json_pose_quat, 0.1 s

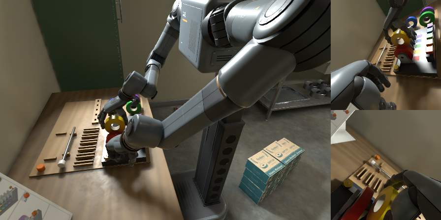R 454 30 148, 0 -3 -100, 100 -7 0, 84, tips 17 -4 123, 28 97 124, 6 97 125, -13 42 57. L 418 280 182, 0 0 -100, -66 75 0, 32, tips 17 -22 123, 26 -71 125, 6 -72 125, -13 -41 67. Base. Camera 394 718 673, -20 -80 -56, -97 23 2
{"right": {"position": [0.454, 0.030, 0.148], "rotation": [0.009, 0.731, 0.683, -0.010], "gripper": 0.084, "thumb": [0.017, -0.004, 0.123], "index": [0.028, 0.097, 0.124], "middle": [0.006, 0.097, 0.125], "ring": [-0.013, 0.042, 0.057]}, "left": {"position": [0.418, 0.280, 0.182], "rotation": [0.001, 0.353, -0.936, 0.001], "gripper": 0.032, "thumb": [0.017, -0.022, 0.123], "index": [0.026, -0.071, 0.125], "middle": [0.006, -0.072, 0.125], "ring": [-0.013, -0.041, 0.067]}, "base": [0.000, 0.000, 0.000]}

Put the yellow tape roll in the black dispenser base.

{"right": {"position": [0.454, 0.029, 0.119], "rotation": [0.011, 0.731, 0.683, -0.011], "gripper": 0.069, "thumb": [0.018, 0.018, 0.124], "index": [0.027, 0.084, 0.126], "middle": [0.006, 0.088, 0.125], "ring": [-0.013, 0.041, 0.058]}, "left": {"gripper": 0.033, "middle": [0.006, -0.071, 0.125]}}
